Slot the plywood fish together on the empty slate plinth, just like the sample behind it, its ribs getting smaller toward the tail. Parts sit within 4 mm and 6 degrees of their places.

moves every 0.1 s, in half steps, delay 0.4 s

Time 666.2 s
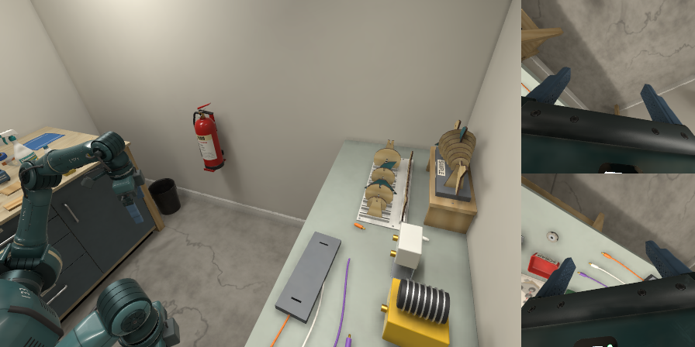C535 R438648302500600500468500595110e384612254 L393629399500600501468499595110e323598413

hold
R500498500 L500498500
R500490500e500490500 L500490500e500490500
R500480500e500478500 L500480500e500478500
R500470500e500468500 L500470500e500468500
R500462500e500462500 L500462500e500462500
R500452500e499458502 L500452500e503458499
R500446500e501456504 L500446500e503458497
R500450500e501456504 L500450500e503458497
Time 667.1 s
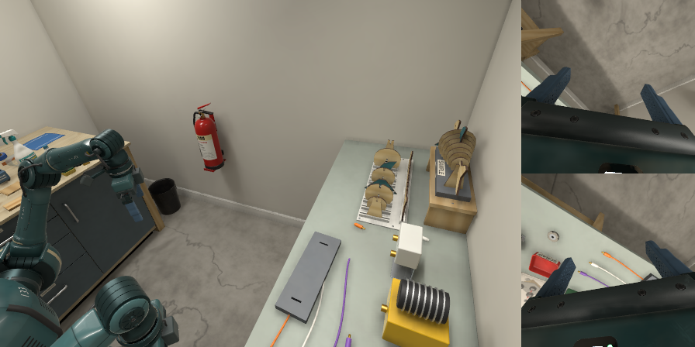C535 R438646302500600500468500595110e384610254 L393627399500600501468500595110e323596413

R500458500e500458500 L500458500e501458498
R500460500e500458500 L500460500e500458500
R500462500e501460498 L500460500e499458502
R500460500e500458500 L500460500e499458502
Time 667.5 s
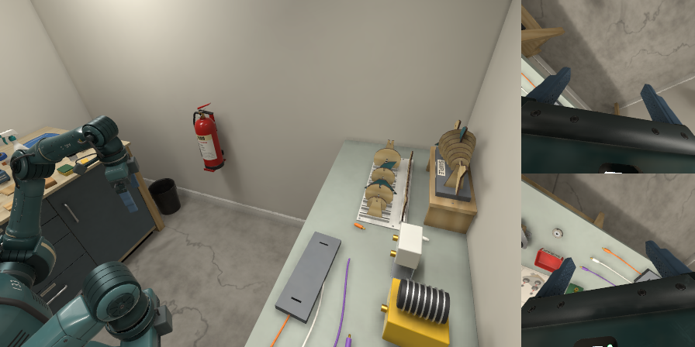C535 R438636302500600501468500595110e384601254 L393617399500600501468500595110e323587412

R500456500e500458500 L500458500e500458500
R500458500e500458500 L500458500e500458500
R500458500e500458500 L500458500e500458500
R500460500e501458498 L500460500e500458500
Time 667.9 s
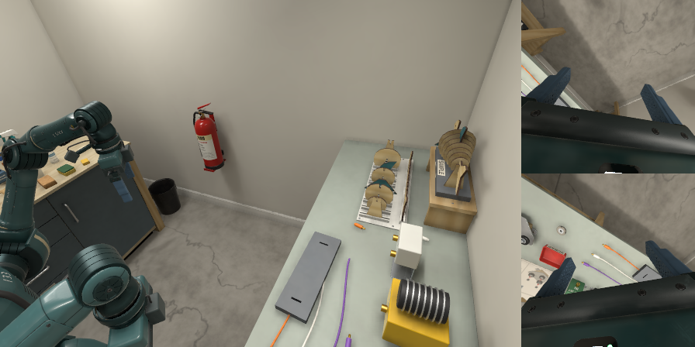C535 R438627302500600500468500595110e384592254 L393608399500600501468499595110e323578412

R500458500e500458500 L500460500e500458500
R500458500e500458500 L500458500e500458500
R500458500e500458500 L500458500e500458500
R500458500e500458500 L500458500e500458500
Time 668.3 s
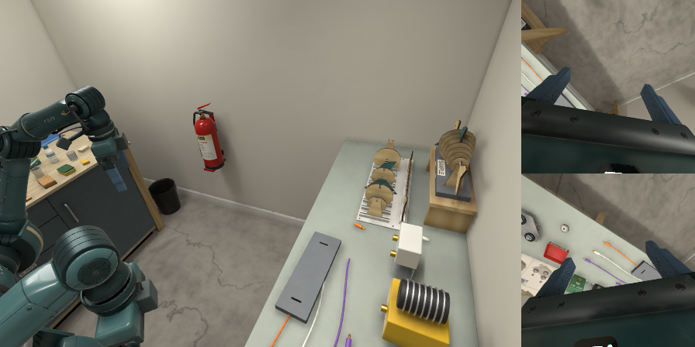C535 R438618302500600500468500595110e384583254 L393599399500600501468500595110e323569412

R500460500e500460500 L500460500e500458500
R500460500e500458500 L500458500e500460500
R500460500e500458500 L500460500e500460500
R500458500e500458500 L500460500e500458500
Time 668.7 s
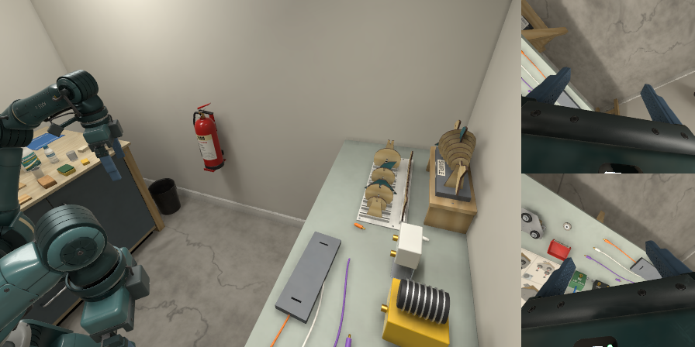C535 R438609302500600500468500595110e384574254 L393590399500600501468500595110e323560412

R500460500e501460498 L500460500e499458502
R500462500e501458498 L500460500e499458502
R500470500e499460496 L500468500e497458503
R500478500e499470496 L500478500e497468503
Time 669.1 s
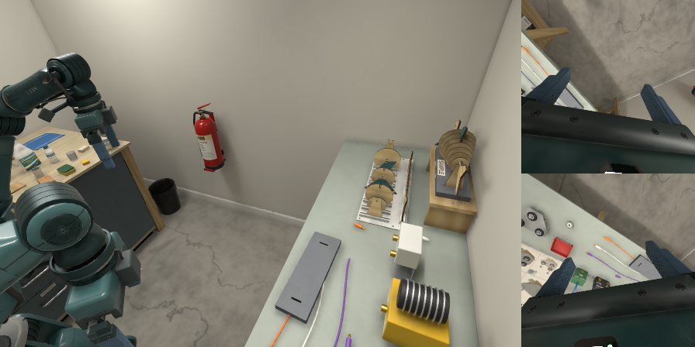C535 R438600302500600500468500595110e384565254 L393581399500600501468500595110e323551412

R500488500e501484498 L500488500e499482502
hold
hold
hold
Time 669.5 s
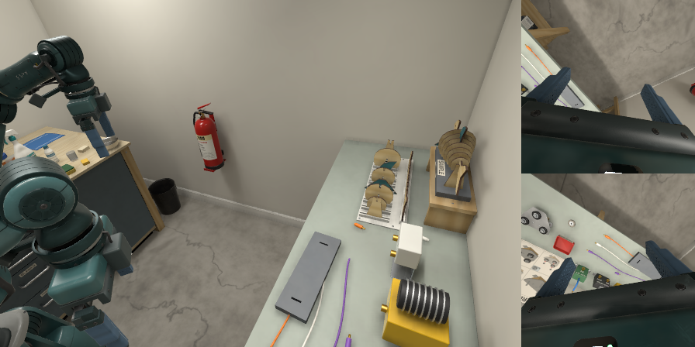C535 R438592302500600500468500595110e384557254 L393573399500600501468500595110e323542412

hold
R500498500 B501500500
B507504499
B519511496
B533518494
B543524492
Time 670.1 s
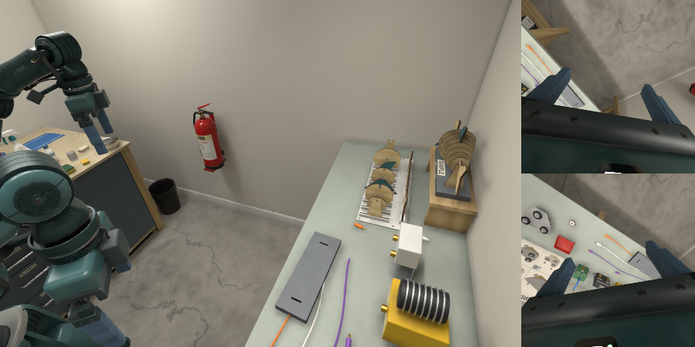C535 R438591302500600500468500595110e384555253 L393572399500600501468500595110e323540413

B550528491
B551528491
B548527491
B540522492
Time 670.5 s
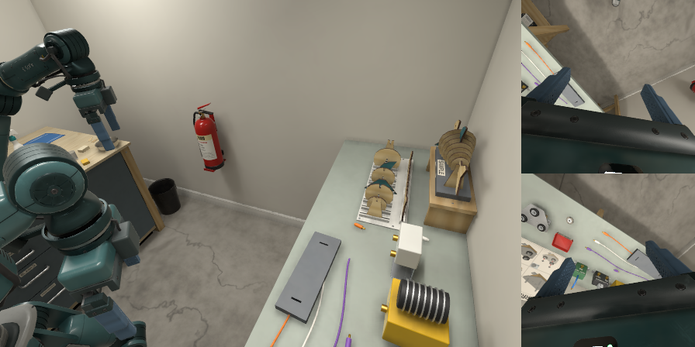C535 R443590306501600501469499595110e389555259 L399571403501600501469499595110e329540418

B530517494
B516509497
B507504499
B511506500
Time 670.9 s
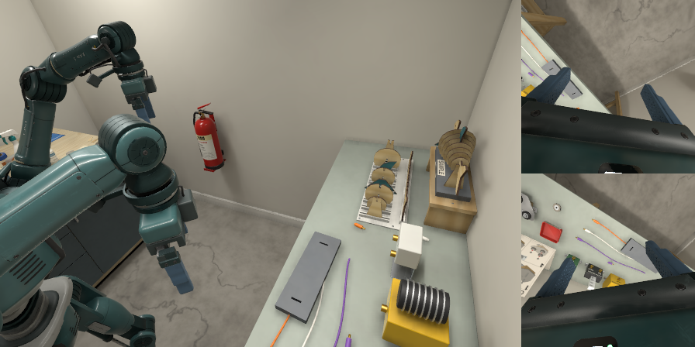C535 R460591321500600500472500596110e404555274 L418572420500600500471500596110e348540436

B524513501
B538521501
B548527500
B552529500
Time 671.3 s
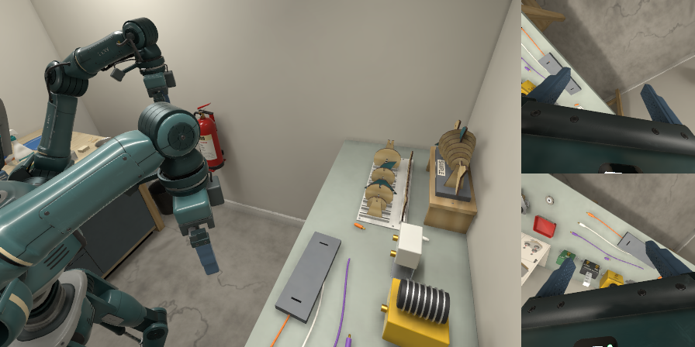C535 R467591327500600500473500596110e410555281 L426572426500600500472500596110e356540443

B551528500
B546525500
B538521500
B526515500
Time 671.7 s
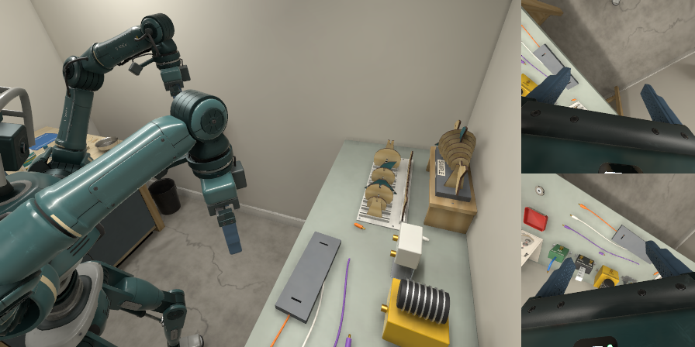C535 R478591338500600500473500596110e421555292 L437572437500600501472499596110e367540454

B512507500
B507504498
B513509492
B526517486
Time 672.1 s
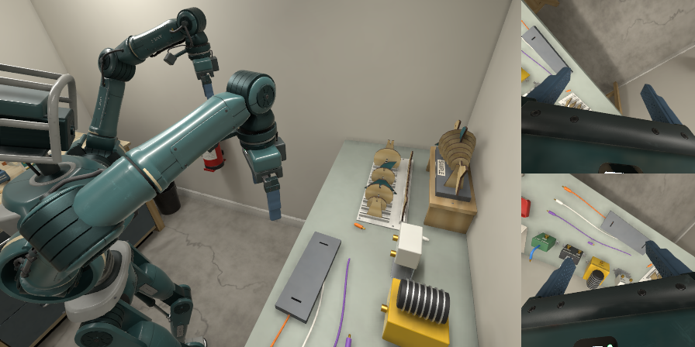C535 R494591355500600500473500596110e438555308 L454572453500600500472500596110e384540470

B538524480
B546529477
B549531475
B547530475
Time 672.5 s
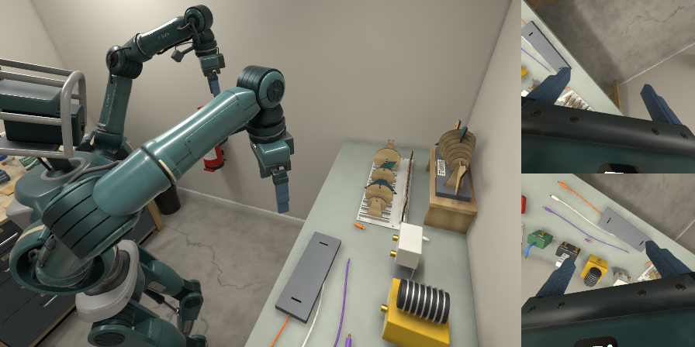C535 R497590357501600501474499596110e441555312 L457571456501600501473499596110e389540475

B541526478
B533521482
B522514488
B510507494
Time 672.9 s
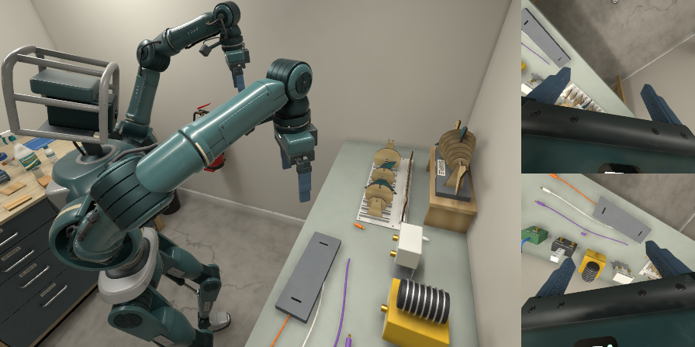C535 R510590365500600500480500598110e450555323 L477572466500600501480500598110e409540488

B504504493
B506508482
B512515467
B519522454
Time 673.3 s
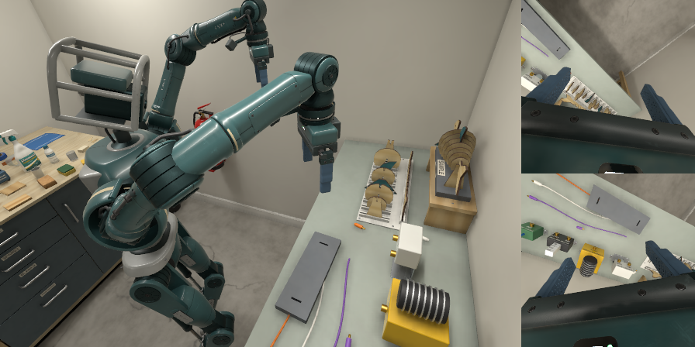C535 R521591370500600500485500599110e459555331 L494572473500600500485500599110e426540498

B524527444
B528531435
B530532430
B530532429
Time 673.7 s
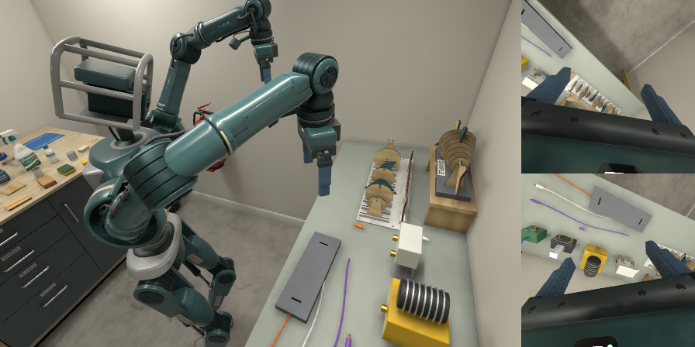C535 R520590366501600501491499600110e456555331 L498571470501600501490499600110e433540500

B529532431
B526529437
B523525445
B518520455
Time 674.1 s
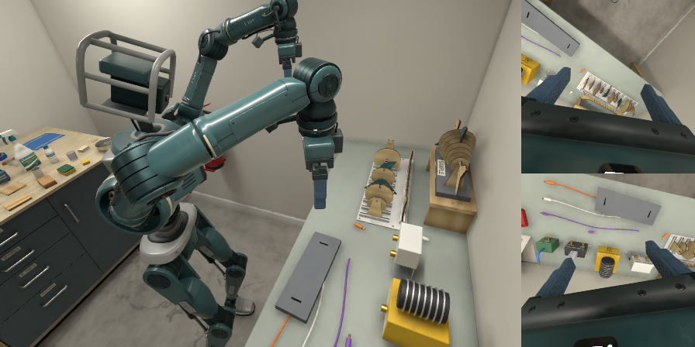C535 R519590358500600500507500600110e449555334 L514571464500600500506499600110e457540504

B513515468
B507508483
B502504492
B500505489
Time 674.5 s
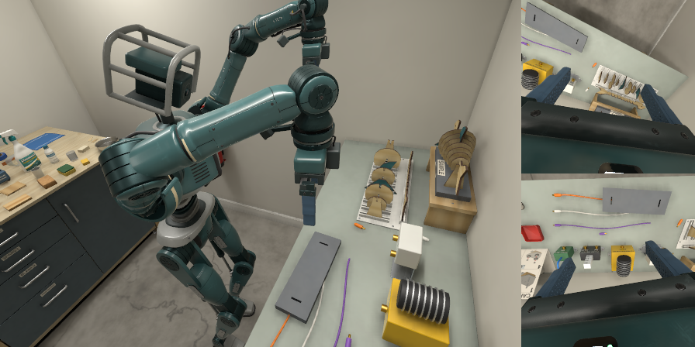C535 R515590347500600500528500596110e442555337 L533572452500600500528500596110e483540503

B501511477
B502517464
B503523452
B505528442
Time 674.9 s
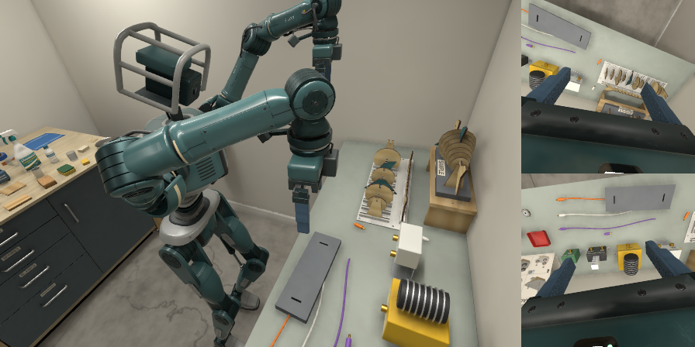C535 R513590343500600500534500594110e440555339 L538572447500600500534500594110e491540501

B506532435
B506534430
B506535426
B506536424
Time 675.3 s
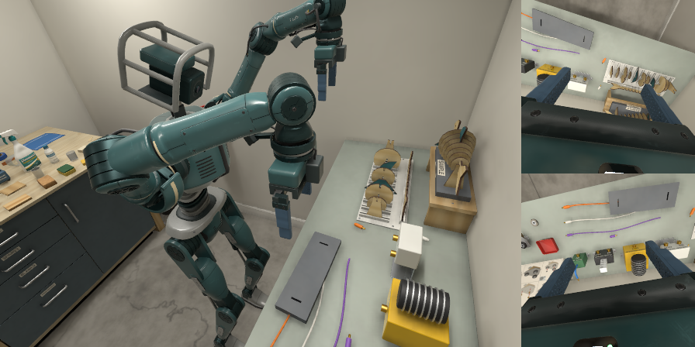C535 R505590340500600500543500590110e432555343 L540572441501600500543499590110e499540500

B506535427
B506533430
B505530436
B504527444
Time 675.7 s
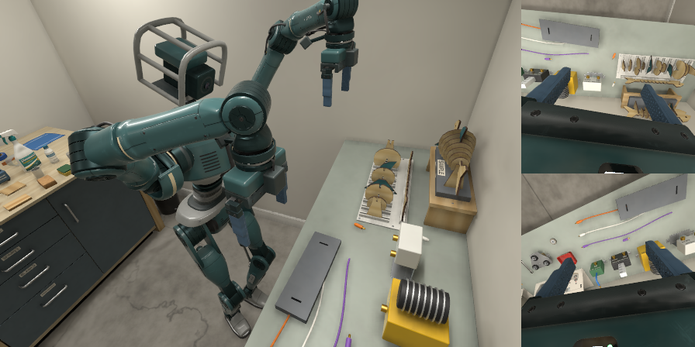C535 R489590337501600500561500579110e418555354 L544572428501600500561499580110e516540494

B503523453
B503517464
B502511476
B501505489
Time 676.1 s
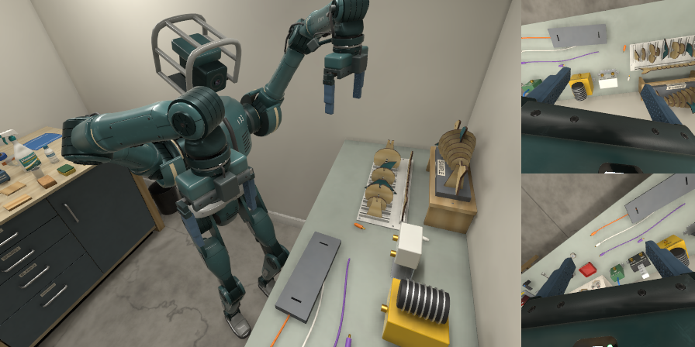C535 R474590337501600500575500567110e406555369 L545572416501600500574500567110e531540485

hold
hold
hold
hold
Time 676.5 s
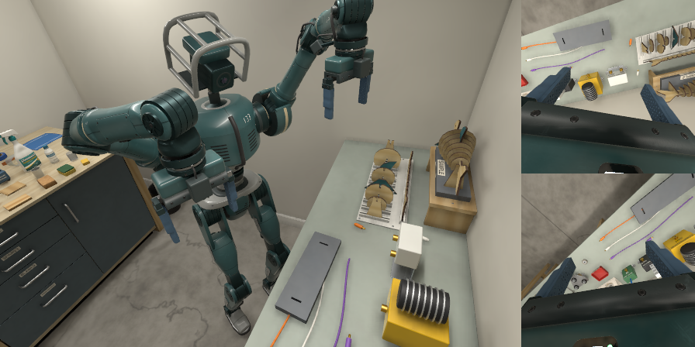C535 R463590338501600500583500556110e401555377 L544572408501600500583500556110e538540479

hold
hold
L498502495497498501500
L495506490494496504500
L491510484492496510500
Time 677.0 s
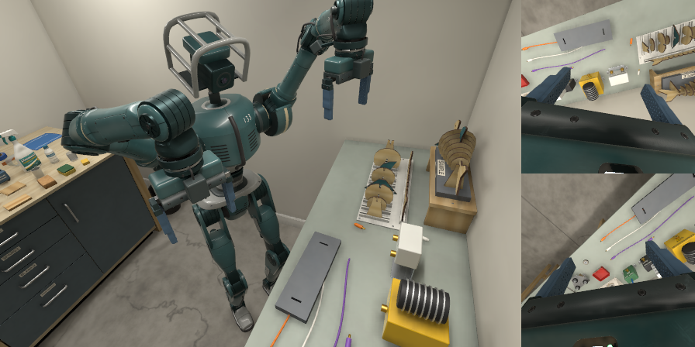C535 R462590338500600500583500556110e401555378 L544572407501600500583500556110e538540479

L489510477489494513500
L485512471486490514500
L480512466483488519500
L477512462481486523500
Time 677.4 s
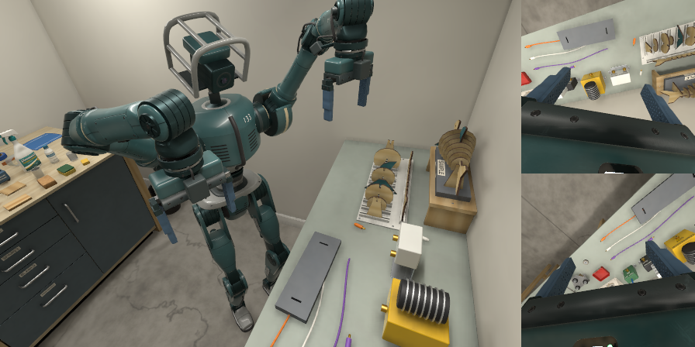C535 R462590338500600500583500556110e401555378 L543572406498600497582503557110e539540479

L472510458480482527500
L470506453478478533500
L467500450476476538500
L467492450478472543500
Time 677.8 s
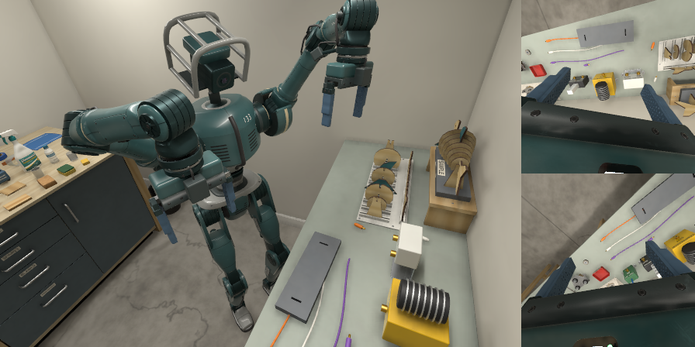C535 R462590338500600500583500556110e401555378 L539575399486598486576520562110e542542479

L467484448478468550500
L470476447478466556500
L476468449481462561500
L483458452485460567500
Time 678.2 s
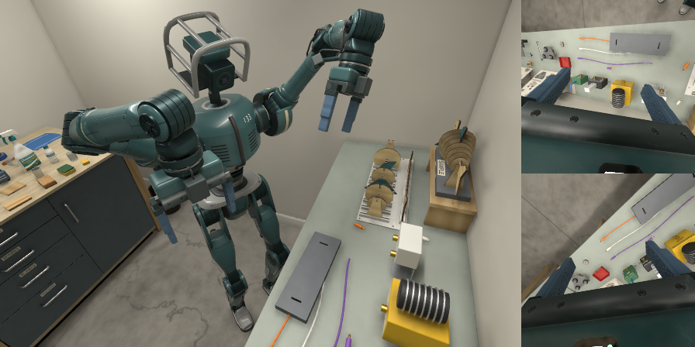C535 R462590338500600500583500556110e401555378 L532576389467588467557547568110e548546480

L493448455487458572500
L506442458489456579500
L523440464493456585500
L543440468496454590500
